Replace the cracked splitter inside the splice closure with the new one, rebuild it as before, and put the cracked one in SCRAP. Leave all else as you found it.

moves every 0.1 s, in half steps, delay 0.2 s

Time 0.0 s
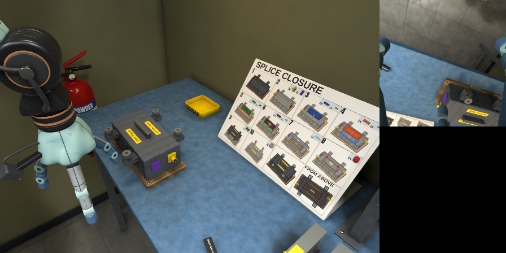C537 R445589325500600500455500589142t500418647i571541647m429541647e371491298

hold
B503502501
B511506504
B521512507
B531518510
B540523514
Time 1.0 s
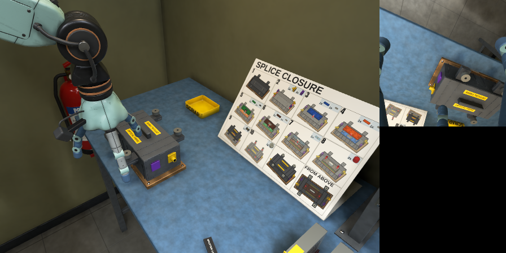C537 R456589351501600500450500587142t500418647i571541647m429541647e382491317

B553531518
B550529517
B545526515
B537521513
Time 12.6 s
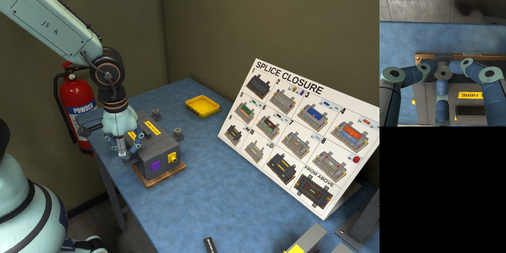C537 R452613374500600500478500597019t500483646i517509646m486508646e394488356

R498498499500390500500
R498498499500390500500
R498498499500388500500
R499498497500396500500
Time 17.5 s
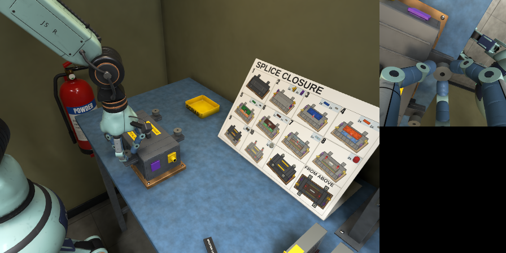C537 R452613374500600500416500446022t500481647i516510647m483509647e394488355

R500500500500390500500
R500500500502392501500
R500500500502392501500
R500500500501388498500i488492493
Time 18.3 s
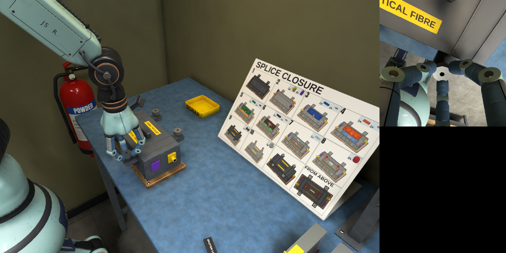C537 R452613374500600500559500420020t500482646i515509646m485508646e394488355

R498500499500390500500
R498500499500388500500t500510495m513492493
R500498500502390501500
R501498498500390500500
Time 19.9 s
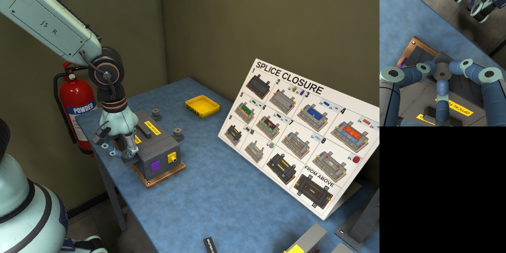C537 R452613374500600500425500566020t500482646i516509646m485509646e394488355

R503498499500396500500
R502498501500436500500
R502498501501478498500
hold
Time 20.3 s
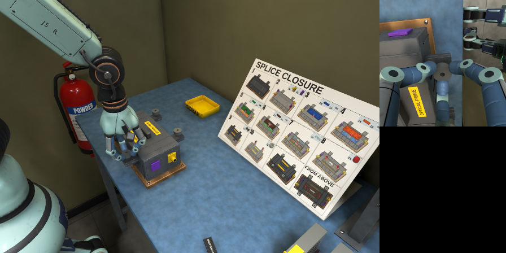C537 R452613374499600500400499495020t500482646i515509646m484509647e394488355

hold
Rt500507497i490494495m510493495
R500496500500508500500t500502499i497498499m503498499
R500496500500546500500t500499500i501500500m499501500
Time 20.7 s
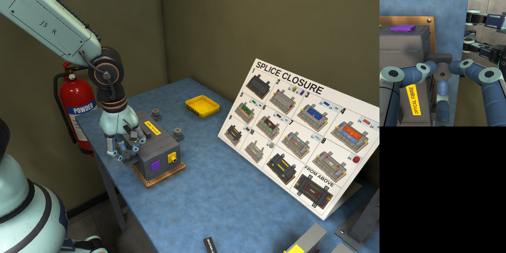C537 R452613374500600500400500490020t500482646i515509646m485509647e394488355

R500498500500588500500t500497500i503502500m497501500
R500498500499606502500
R501500498499612502500
R501502498498610499500m498501500
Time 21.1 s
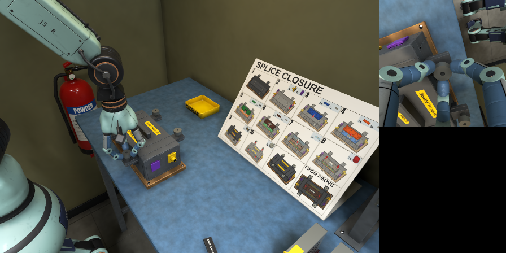C537 R452612374500600500406500535025t500479646i518510646m482510647e393488355

R500500500498610499500i501500500
R499500502500610500500t500499500
R500500500500610500500i501500500
R500500500500610500500
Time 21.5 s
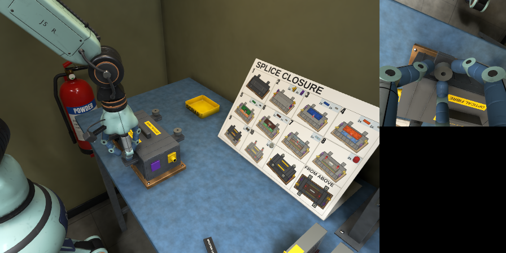C537 R452612374500600500463500593028t500479646i519511646m480511647e393488355

R500500500500608500500
R500500500500612500500
R500500500500612500500
R500500500500608500500
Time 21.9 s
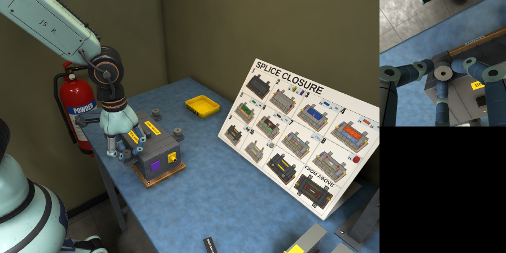C537 R452612374500600500545500589029t500478646i520511646m480511647e393488355

R500500500500608500500
R500500500500610500500
R500500500500612500500
R500500500500610500500
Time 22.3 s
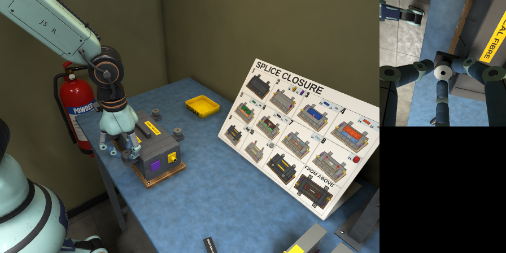C537 R452612374500600500597500526029t500478646i520511646m480511647e393488355

R500500500500612500500
R500500500500608500500
R500500500500610500500
R500500500500610500500
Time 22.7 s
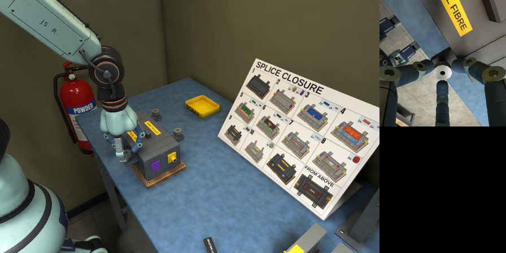C537 R452612374500600500589500454029t500478646i520511646m480511647e394488355

R500500500500610500500
R500500500500610500500
R500500500500610500500
R500500500498608499500
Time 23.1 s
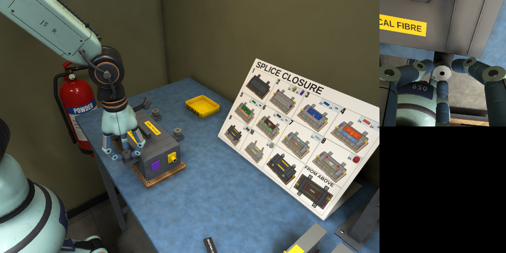C537 R452612374500600500515500401029t500478646i520511646m480511647e394488355

R500500500498608499500
R500500500500610500500
R500500500500602500500
R500500500500564500500
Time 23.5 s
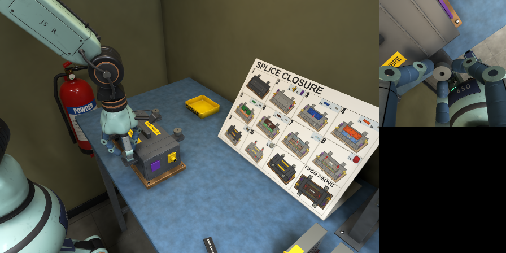C537 R452612374500600500437500422029t500478646i520511646m480511647e393488355

hold
hold
R500500500500500500500
hold
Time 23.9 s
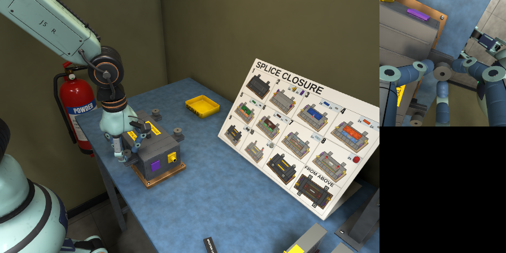C537 R452612374500600500412500452029t500478646i520511646m480511647e393488355

Rt500504500i496498500m506497499
R500502500
R500504500t500504501i496498500
Rt500499501i496498500m500501500
R500502500499492502500t500501500i499500500m501500500
R500502500500454500500t500505497i495497497m507496497
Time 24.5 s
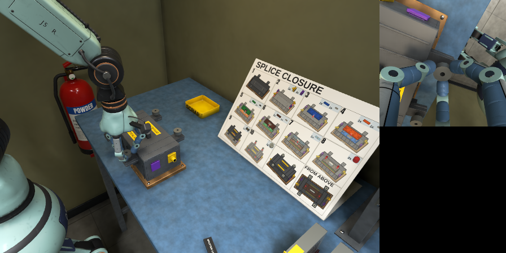C537 R452613374500600500412500452022t500481647i516509647m483510647e394488355

R500502500500412500500t500509496i491495495m512493494
R500500500500394500500i491493495
R500498500500390500500t500509496i491492495m512494494
R500498500502390501500t500510496i489491494m513493494
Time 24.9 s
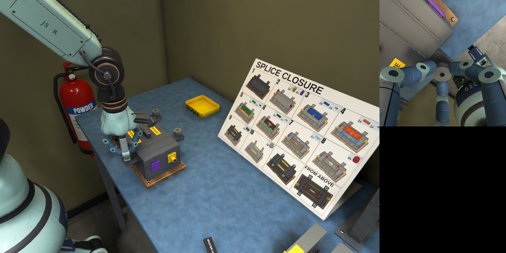C537 R452613374500600500442500419020t500481646i514510646m484509646e394488355

R500500500502390501500t500511495m514493493
R500500500500390500500m513493493
R500498500501390498500
R500498500502388501500
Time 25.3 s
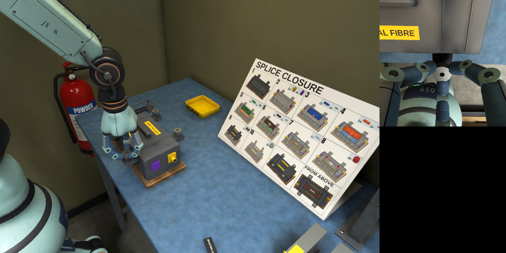C537 R452613374500600500521500402019t500482646i514509646m485509646e394488356

R500500500500390500500
R500500500500390500500
R500498500502390501500
R500498500502388501500
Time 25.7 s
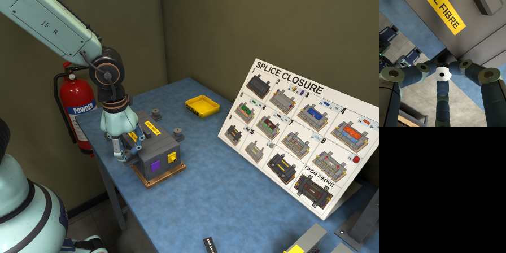C537 R452613374500600500587500450019t500482646i515509646m485509646e394488355

R498498499500388500500
R498498499500388500500i489490493m512492493
R498498499500388500500
R498498499500392500500
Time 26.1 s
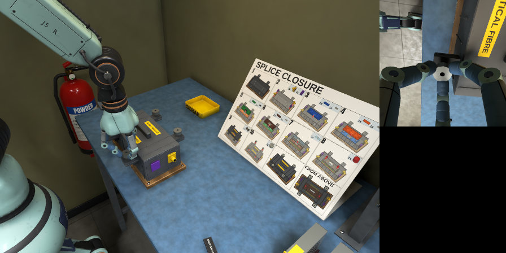C537 R452613374500600500595500532019t500482646i515509646m485509646e394488355

R498498499500388500500
R499498497500388500500
R499498497500390500500
R499498497500390500500
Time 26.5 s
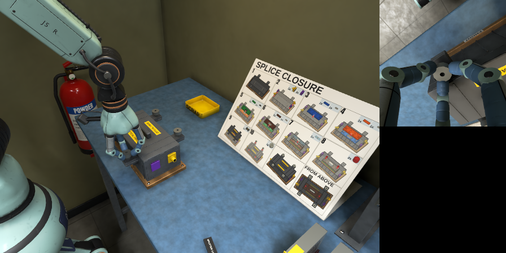C537 R452613374500600500539500592019t500482646i515509646m485509646e394488355

R501498498500392500500
R501498498500390500500
R501498498500390500500
R501498498500388500500
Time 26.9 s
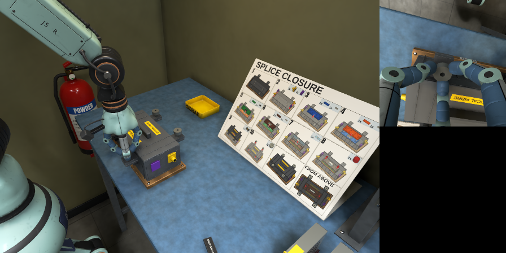C537 R452613374500600500458500591019t500482646i515509646m485509646e394488355

R501498498500388500500
R501498498503390499500
R501498498503396499500
R501498498500436500500
